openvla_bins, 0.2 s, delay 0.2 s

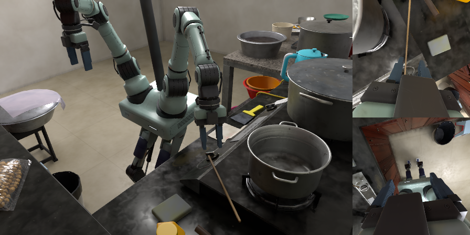R -370 -207 1060, 4 85 52, -73 -33 60, 94. L 115 87 888, 9 97 24, -99 11 -6, 40. Camera 669, -4 -85 -52

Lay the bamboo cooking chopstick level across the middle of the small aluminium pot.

128 128 128 128 128 128 255 131 144 136 128 126 126 108
